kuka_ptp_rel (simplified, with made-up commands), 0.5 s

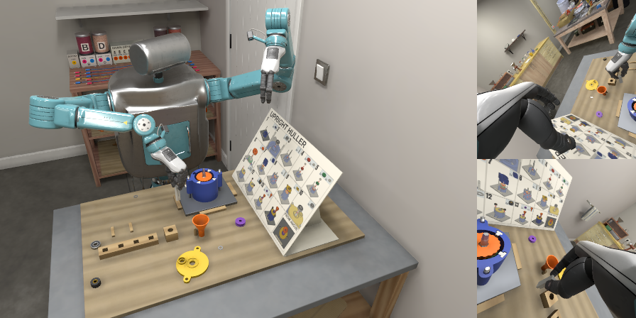R joints 130 31 -109 114 78 -54 58, 513 -43 168, 0 -1 -100, 84 55 -1, 3, tips 15 33 124, 16 56 126, 6 44 63. L joints 126 41 -50 77 89 -110 11, 520 262 449, 0 0 -100, -86 50 0, 68, tips 15 -5 124, 23 -88 126, 7 -88 125. Torso joints 203. Base. Camera 1429 -210 881, -77 32 -55, 38 93 1

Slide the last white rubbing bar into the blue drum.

R: PTP_REL {A1 -4.75, A2 1.03, A3 7.72, A4 -4.12, A5 21.56, A6 3.52, A7 -43.13}
R: GRIP(0.0)
L: PTP_REL {A1 -0.12, A2 0.02, A3 -0.02, A4 0.04, A5 -0.02, A6 0.08, A7 -0.01}
L: GRIP(68.1)
